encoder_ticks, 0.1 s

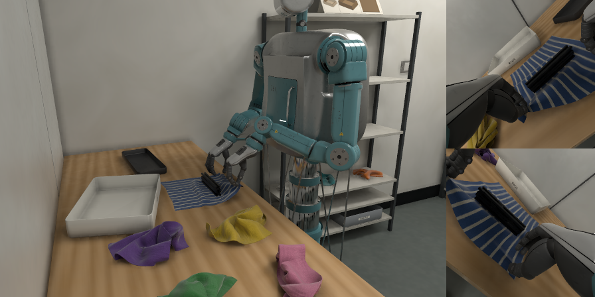R joints -10 32 -37 125 -12 -68 51, 307 -173 27, 0 0 -100, 100 0 0, 31, tips 15 24 124, 21 70 126, 4 70 126. L joints 4 11 -54 117 -24 -86 52, 319 36 58, 0 0 -100, -100 0 0, 0, tips 14 -45 122, 19 -56 125, 4 -53 124. Torso joints 377. Base. Camera 800 1097 532, -36 -89 -29, -92 38 -2
1939,2416,1623,3472,1907,1269,2629,31,15,24,124,21,70,126,4,70,126,2088,2177,1436,3385,1776,1074,2644,0,14,-45,122,19,-56,125,4,-53,124,377,0,0,2048

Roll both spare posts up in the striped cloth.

1938,2411,1622,3458,1902,1280,2631,31,15,24,124,21,69,126,4,70,126,2088,2177,1436,3385,1776,1074,2645,0,18,-64,113,19,-39,118,5,-49,121,377,0,0,2048
